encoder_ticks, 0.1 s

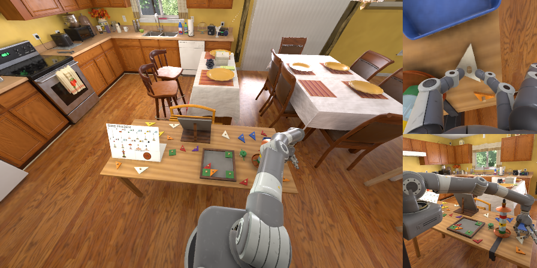R joints 17 96 -57 36 35 85 37, 644 -402 42, -13 0 -99, -33 -94 5, 23, tips 0 -24 176, 30 125 157, 0 22 179, -30 125 157. Torso joints 870. Base. Camera 18 165 997, 66 7 -75, 11 -99 0
2241,3135,1397,2462,2443,3014,2474,23,0,-24,176,30,125,157,0,22,179,-30,125,157,870,0,0,2048

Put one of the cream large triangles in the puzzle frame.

2245,3141,1399,2453,2445,3009,2479,12,0,-19,176,30,125,157,0,17,178,-30,125,157,870,0,0,2048
